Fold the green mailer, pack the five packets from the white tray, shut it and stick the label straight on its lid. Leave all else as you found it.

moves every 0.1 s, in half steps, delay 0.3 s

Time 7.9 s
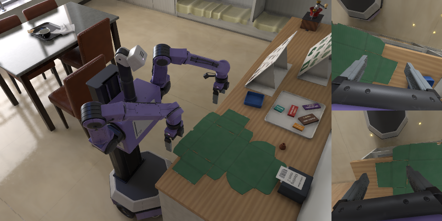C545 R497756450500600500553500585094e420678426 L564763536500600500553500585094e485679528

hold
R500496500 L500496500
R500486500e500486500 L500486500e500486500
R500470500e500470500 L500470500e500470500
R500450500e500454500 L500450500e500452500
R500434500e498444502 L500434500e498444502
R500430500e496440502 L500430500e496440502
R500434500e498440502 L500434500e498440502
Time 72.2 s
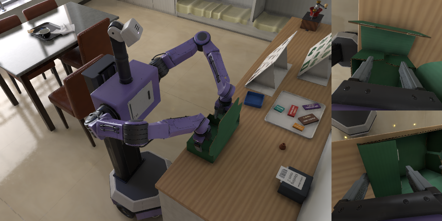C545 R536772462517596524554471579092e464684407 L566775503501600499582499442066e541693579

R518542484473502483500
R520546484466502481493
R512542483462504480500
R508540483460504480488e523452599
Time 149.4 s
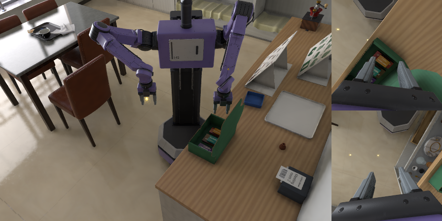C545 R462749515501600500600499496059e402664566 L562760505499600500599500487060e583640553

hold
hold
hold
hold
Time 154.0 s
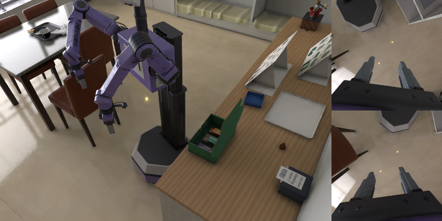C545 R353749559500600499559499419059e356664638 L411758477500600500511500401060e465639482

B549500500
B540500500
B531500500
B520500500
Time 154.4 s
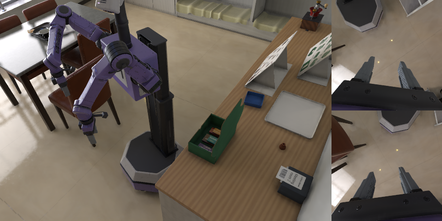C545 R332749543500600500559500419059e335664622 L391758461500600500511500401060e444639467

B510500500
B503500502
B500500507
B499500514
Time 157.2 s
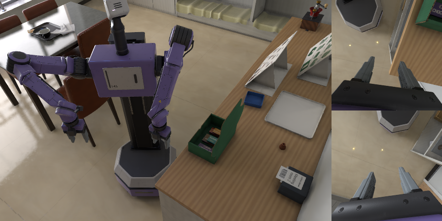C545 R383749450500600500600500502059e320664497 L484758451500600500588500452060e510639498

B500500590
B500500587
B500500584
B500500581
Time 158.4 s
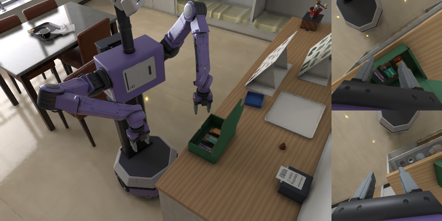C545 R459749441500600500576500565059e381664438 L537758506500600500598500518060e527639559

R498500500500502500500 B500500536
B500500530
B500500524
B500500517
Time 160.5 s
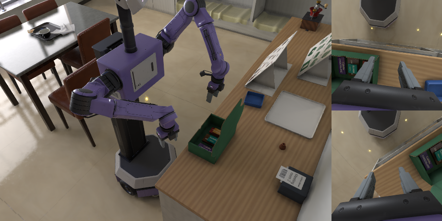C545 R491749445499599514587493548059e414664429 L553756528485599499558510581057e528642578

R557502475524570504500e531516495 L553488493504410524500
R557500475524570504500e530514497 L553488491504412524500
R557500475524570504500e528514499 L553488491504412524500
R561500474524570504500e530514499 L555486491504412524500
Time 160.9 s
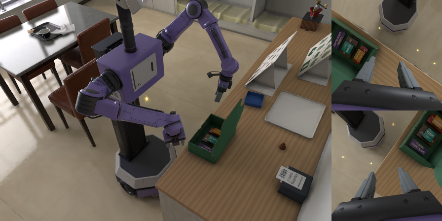C545 R499750442504596526599492512056e419664429 L560754527475597491514512598057e532645578

R569500468522568504500e538516502 L557486489504412524500
R578500463522566504500e548520502 L564486486504412522500
R590498456518554504500e562528506 L575488473504414522500
R597500453514540503500 L588490460504420520500
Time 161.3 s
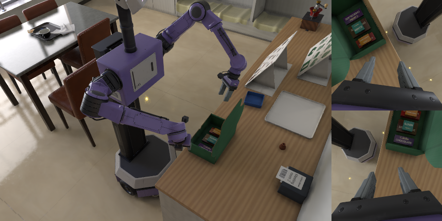C545 R508750438513593535597496475056e424667429 L568752525470593480467509594057e535648578

R597500451508524501500 L596492441502440516500
R593502454 L597496429
R580500461 L587498426500484504500
R565500468 L573500432
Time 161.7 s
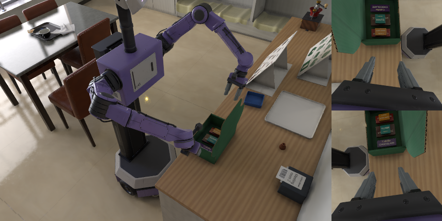C545 R520750432522590539585502447056e433670430 L579750522470590468428501570057e538652577

R544498478 L549500452
hold
hold
hold
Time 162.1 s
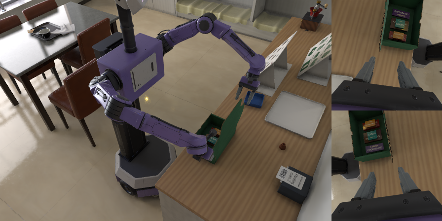C545 R533750426524589539582504442056e445677433 L593750512471589465418496557057e544662570

hold
hold
hold
hold
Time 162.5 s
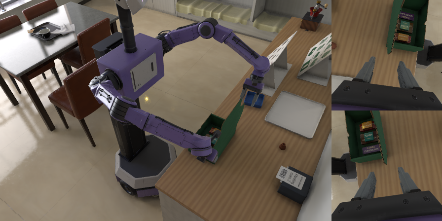C545 R536750424524589539582503442056e448679434 L596750509471589464418497557057e546667567

R500500500
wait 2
R516500522500500500491 L484500478500498500490
R530500541500500500484 L468500459500496500483
R543500558 L455500442500494500500
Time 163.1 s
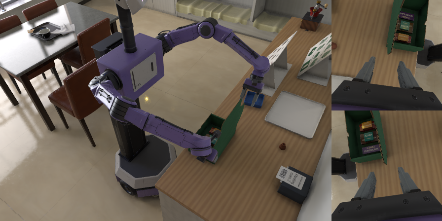C545 R537750424524589539582503442056e448679434 L596750509472589464418497558057e546666567

R543500560498500500460 L453500441500494498460
R530500545 L466500457
R517500528 L480500474
R516498526502498498500
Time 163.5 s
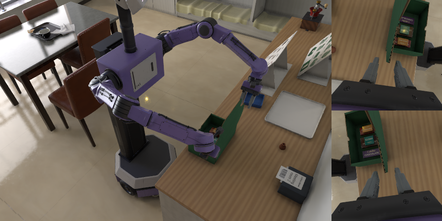C545 R541750430524589539582503442027e451679436 L592750503472589464417497556027e544665565

hold
hold
R512500523 L486500481
Re511492511
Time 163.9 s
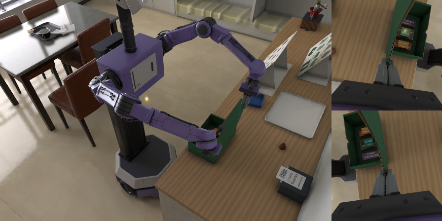C545 R542750431524590538582502442007e453678437 L590750501474590464416498554007e542663564

Re518482522
Re525472532
Re530468541
Re534468547
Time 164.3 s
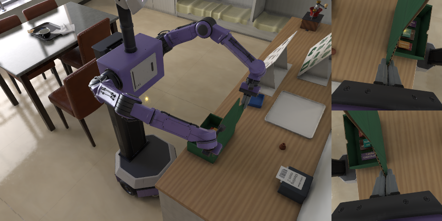C545 R542750431523590538582502443007e453678438 L590750501474590464416498555007e542663564

R512498523502504498500e534466549 L486500481498498502500
R506498527500518496500e514448543 L479500484496488500500
R499500532497536492500 L471500487492472495500
R488500543495562487500 L457500492487446491500
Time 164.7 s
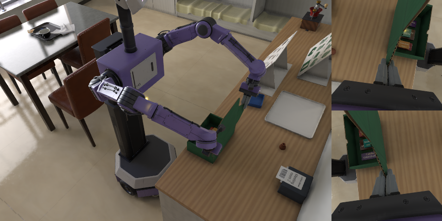C545 R542750432524589538582503443007e456674442 L590750501474590464416498555007e542663563

R481502554494582481500 L444502497483424488500
R474506560494596477500 L438504502481408486500
R470510557492602475500 L437508508479400486500
R472510560496600476500 L437510506477400488500
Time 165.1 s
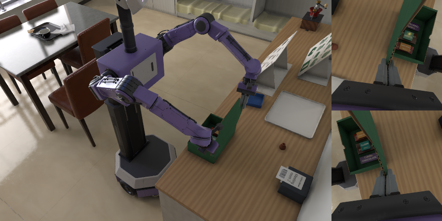C545 R541750434533589531570499429007e455665447 L588750501483589458409502541007e540659565

R475514556498600474500 L437514504475400490500
R479516554503600472500 L442518503472400493500e545514601
R483518551505600470500 L444518499470400495500e573546595
R492514547509600471500 L450514495468400499500e571558555
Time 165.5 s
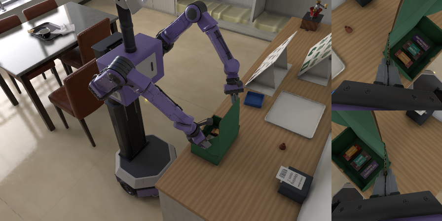C545 R537751442555584504523489403007e449649457 L579751502515584448401511489007e530645571

R498510542511596473500 L459510490470404501500e546548498
R498506524507558485500 L477502492482442502500e523528490
R496502504502510500510 L494498497498492502510
R493496485497470512506 L509496507512530503506
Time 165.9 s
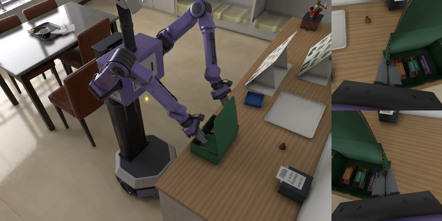C545 R535753450561575475470493405006e450645464 L571753502544575452421508439006e537649583

R492492477498450518507 L519494512518550504516
R492492475498444520500 L521492514520556506500
R488490473500442522507 L522492518519558508512
R472492461498430522500 L529490537520570506500e418440430
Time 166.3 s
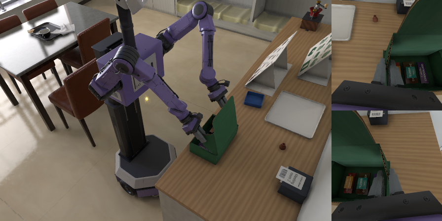C545 R535753450560575470461494408013e452645469 L570753501548575454427506432013e539651583

R449494447496416522510 L534488561518584502510e430454435
R434496432494410518500 L543488580516590498500e463478464
R435500424493410513515 L548492583514590497515e503502492
R473498427491410509500 L558496550513590495500
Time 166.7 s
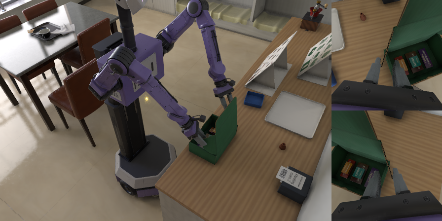C545 R533752446558581489493491401042e449644466 L574753505530581450409508460042e532645581

R518498435491406509515 L566498508514596495515
R557498447491400509500 L567498468514600495500
R575498455491400511500 L565498446514600495500
R561498468493424509500 L547498452510576497500
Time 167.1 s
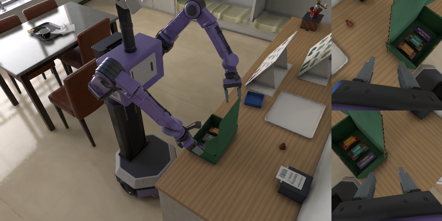C545 R525751436552585512540488409069e440646452 L581751515507585447401512506070e529643577

R536498481495454506500 L527498472506546499500
L511498491502520498500
L500496500
hold
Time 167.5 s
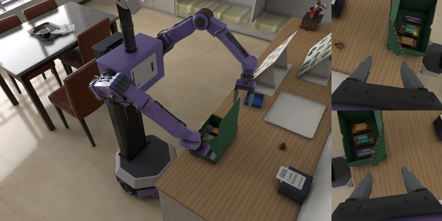C545 R535751429537588530578488439072e448659445 L591751508485588455416512553072e538654569

hold
hold
hold
R512498501504502504500 L505498484504502504500
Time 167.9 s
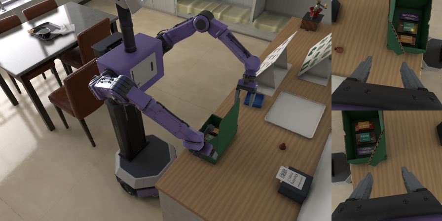C545 R536751429535588531581488443072e451662444 L591751508483588457419512557072e540657567

R522496504505502509500 L509498471507502509500
R527498509507502509500 L508498463
R525502512 L501502468503502508500
R514504519508500499500 L488502479497502508500
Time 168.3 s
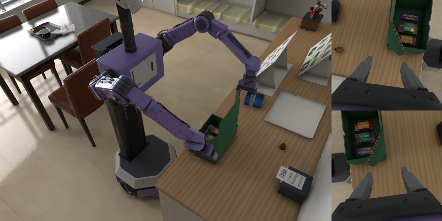C545 R536750428534588531581489442072e451663444 L592750507482589457419511557072e540657567

R503500530511500493500 L473502487489502509500
R498500540517500488500 L461500488483502512500
R499502548522498484500 L453502484476502516500
R507504551526498480500 L452504475474502518500
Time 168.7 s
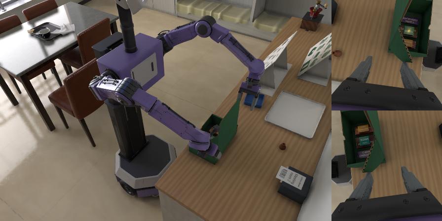C545 R540751430532588535581493442072e455666445 L592751502477588459419506558072e541662563

R515504556528498479500 L453504469472502521500
R523504554530498479500 L455506462472502521500
R527504551530498479500 L460504458470502521500
R532504543528498479500 L468504455470502519500
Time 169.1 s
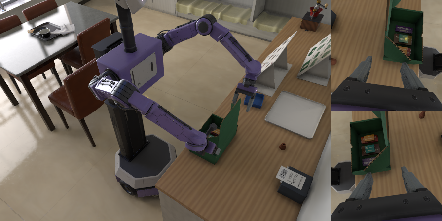C545 R540751437539581544581493442072e452666442 L585751500470581450419507559072e543662567

R533502537526498480500 L474502457472502519500
R523502530522498484500 L479502468478500516500
R516502526 L482500478
R508500521509500495500 L483500486491500505500
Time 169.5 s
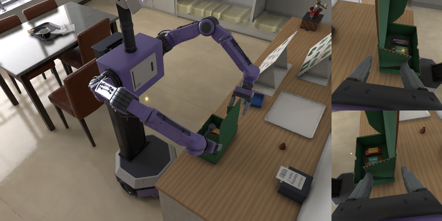C545 R544752445546569556581493442072e450672438 L579752494461569439419507559072e546665571

R508500521504500496491 L483500484496500502490
R514500519 L486498481
R522500518500500498490 L490500473500500500480
R528500519 L491500467
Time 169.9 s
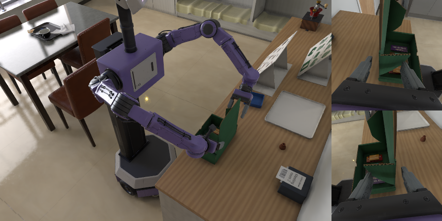C545 R547752448549562561581493442068e450676436 L577752490457562434419507558072e549669572

R530500519498500498488 L493500465498500498488
R527500513 L497500472
R522498504498502498485 L502498480498500498486
R514498499 L505498488
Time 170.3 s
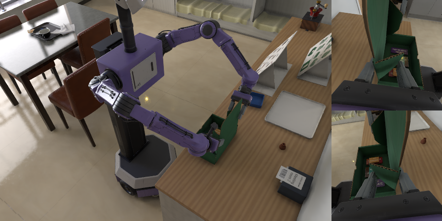C545 R550752451550561562581493442042e452677437 L575752486457562434419507559041e549670570

hold
L502500496
R502500500498500500490 L500500498500498500490
R500500500498500500490 L500500498500498500490
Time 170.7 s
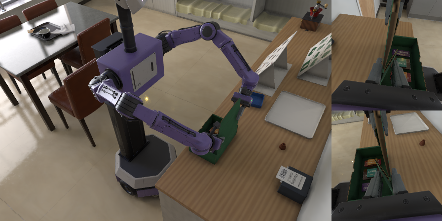C545 R553752452550561561581492442026e454678438 L575752483458562434420508559026e548671568

R500500500500500500492 L500500500500498500492
R500500500500500500483 L500500500500500500492
L500502500500500500494
L500500500498498500494
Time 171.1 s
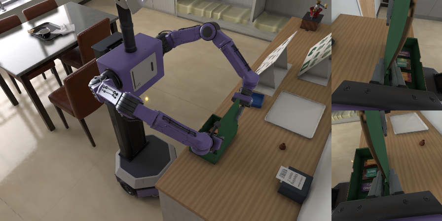C545 R553752452550561561581491442014e454678439 L575752483458561433419508558011e548671568

L500500500498498500494
hold
R500500500500504498500 L500500500498496498500
R496502504495504491500 L496502502495496493500
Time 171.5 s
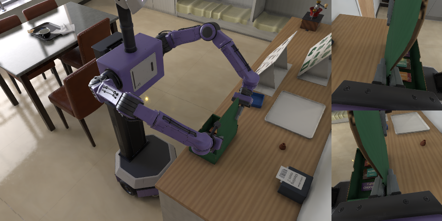C545 R553752452549561562582492443010e455679439 L575752483457562434420508559010e548671568

R491504507489504485500 L489504507489496485500
R485506513484504474500 L483506510482496476500e495468534
R478508516479504468500 L479508514477496470500
R478510516477504466500 L476510516475496468500
R478510516479504468500 L479510514477496470500
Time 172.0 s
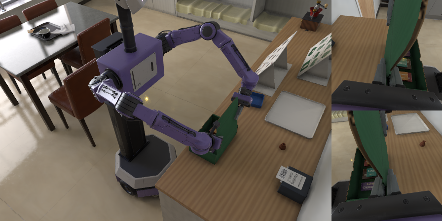C545 R552752452551561560582488443010e453678438 L575752483459561433420512559010e548670569

L485508511
R491504507493502487500 L491504505489498491500
L496502502
hold
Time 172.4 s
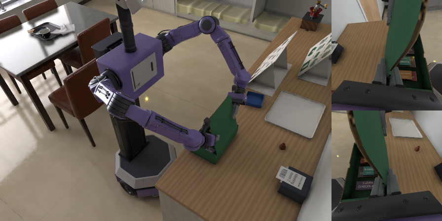C545 R549753455561559553578468446010e446675434 L571753486469559426424532557010e548666576

hold
hold
L500500498498496502512
hold
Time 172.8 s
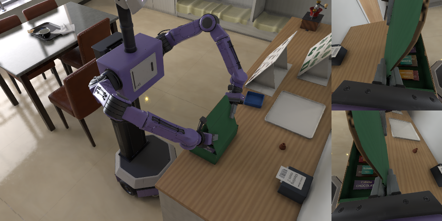C545 R548754456564558551576463447010e443675433 L570754487472558424426538556010e548665579

hold
R500500500502502498500
L502496504498500502500
L510482525
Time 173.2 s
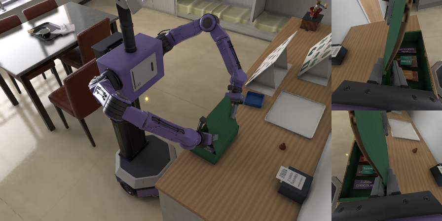C545 R548753456564558550576463447009e443675433 L570754487473558423425538555023e548665579

L519460552500500502497
L529434575502498498500
L534412586507496495490
R500502496 L532388563515492487489
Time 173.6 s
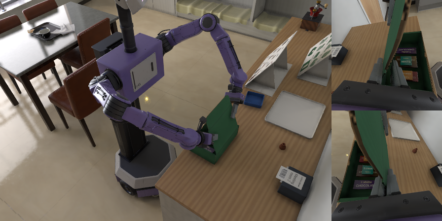C545 R548753456564558551576463447009e443675433 L571753488473557423425538554022e549665580

L523374530522488482496
L494384481526486480500e399396460
L463408440524486482500e400412434
L434440411519490488500
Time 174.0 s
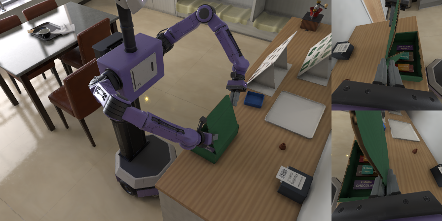C545 R548753456564558551576463446009e443675432 L576740499477561424425538554004e544657588

L416462394515492491495
L406478387513494495500
L400486384511496495500
R502506498 L396490386508496497500
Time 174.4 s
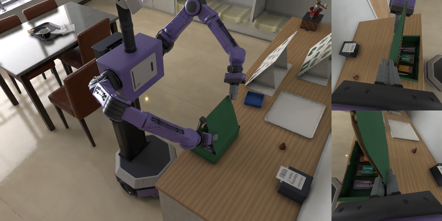C545 R548753456565557550575463446009e443675432 L571726491487571431424538553000e530643581

R502508498 L394494390506498497500
L397502402
L407508419
L428512449498500496500
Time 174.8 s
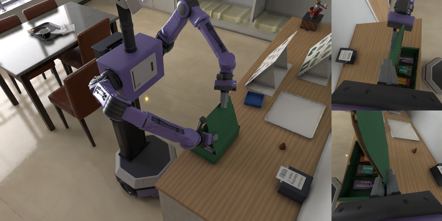C545 R548753456564558550575463446009e443675432 L556724474491575435424537554000e519639568

L450512477497500494500
L462514502491500489500e490488517
L464520517487500485500e511488537
L462530523486500481500
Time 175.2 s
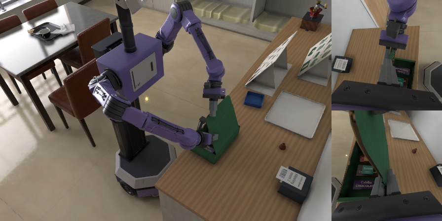C545 R548753456565557550575462446009e443675432 L542724462492576436424538554000e511639559

L462538525484502478500
L464548525486502479500
L468556525486502479500
L476562520486502479500
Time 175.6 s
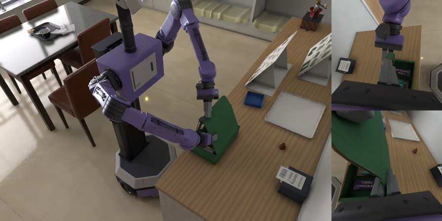C545 R547754456564557551576462447009e443676432 L537727464499572431428548550000e511637563

L485564513484502478500
L497564506484502478500
L506564499484500480500
L515564493487500485500
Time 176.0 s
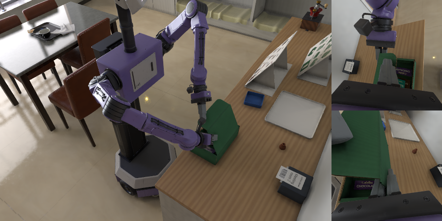C545 R548754456565557551576461447010e443676432 L533735467507566425435560546000e530645573

L519560488
L517546490
hold
hold
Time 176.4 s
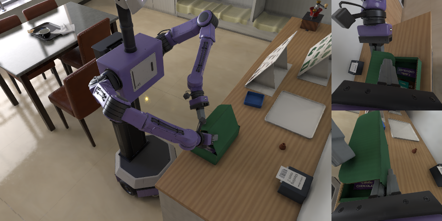C545 R548754456565557550575461447010e443676432 L533743467514559420442570541000e546662576

hold
hold
hold
R493508505493500489500 L495522506502502502500
